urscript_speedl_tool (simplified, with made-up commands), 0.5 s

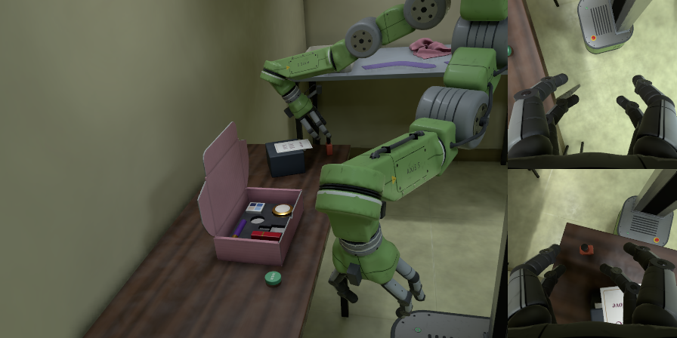R 155 579 1424, 53 85 2, 0 3 -100, 92, tips 18 -54 147, 18 54 147, -18 19 147, -18 -53 147. L 134 529 584, 19 93 30, 85 0 -53, 95, tips 19 67 147, 18 -44 147, -18 -29 146, -18 49 146. Base. Camera 673, -5 44 90, 99 12 0

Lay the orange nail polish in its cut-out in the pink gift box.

right: speedl(in_tool([0.001, 0.004, 0.092, 0.02, 0.00, -0.03]), a=5)
right: rq_move(67)
right: set_thumb([0.000, 0.000, 0.000])
right: set_index([0.000, 0.000, 0.000])
right: set_middle([0.000, 0.000, 0.000])
right: set_ring([0.000, 0.000, 0.000])
left: speedl(in_tool([0.000, 0.000, 0.000, 0.00, 0.00, 0.00]), a=5)
left: rq_move(62)
left: set_thumb([0.000, 0.000, 0.000])
left: set_index([0.000, 0.000, 0.000])
left: set_middle([0.000, 0.000, 0.000])
left: set_ring([0.000, 0.000, 0.000])
set_base([0.000, 0.000, 0.000])
